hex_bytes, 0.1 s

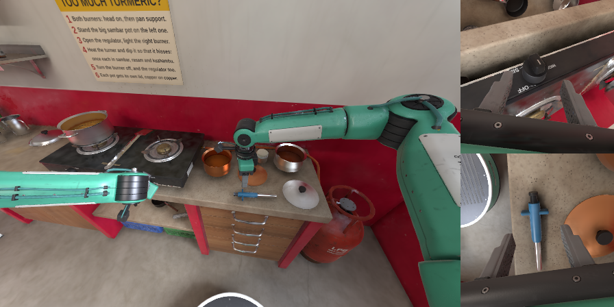R 53 466 403, 1 100 0, -6 0 100, 59. L -339 476 379, -39 69 60, -81 -57 13, 61. Base. Head -1 40. Camera 1363, 0 65 76, 100 0 0

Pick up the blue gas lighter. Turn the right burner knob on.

7DE7F783980080080076D7F77FE829800800800710800800800800800
